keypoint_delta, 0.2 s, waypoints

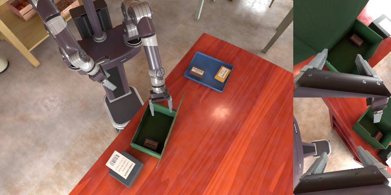R -223 892 518, 45 89 -2, 44 -24 -86, 94. L 51 981 379, 11 76 -64, -98 -1 -19, 88. Base. Camera 1122, -3 90 43, 100 3 0

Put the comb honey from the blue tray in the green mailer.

R500500500500500500500500500 L503498534528506496519505529 B500500500
